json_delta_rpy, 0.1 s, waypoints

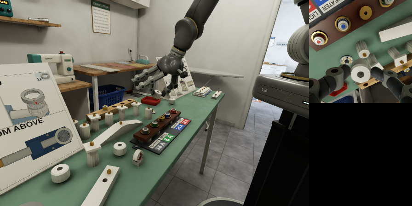R 409 -331 143, 26 -26 -93, 95 21 21, 34, tips 0 -30 175, 30 126 155, 0 28 177, -30 126 156. Base. Camera 637 325 340, -29 -89 -34, -96 28 7

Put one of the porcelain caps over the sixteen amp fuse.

{"arm": {"position": {"x": 25.1, "y": 42.8, "z": 3.8}, "rotation": {"roll": 0.8, "pitch": 0.8, "yaw": 7.2}, "grip": 0.13, "thumb": {"thumb_x": 0.0, "thumb_y": 10.8, "thumb_z": -2.9}, "index": {"index_x": 0.0, "index_y": 0.4, "index_z": 0.3}, "middle": {"middle_x": 0.0, "middle_y": -13.8, "middle_z": -4.1}, "ring": {"ring_x": 0.0, "ring_y": 0.5, "ring_z": -0.1}}, "base": {"forward": 0.2, "left": 0.0, "turn_left": 0.0}}
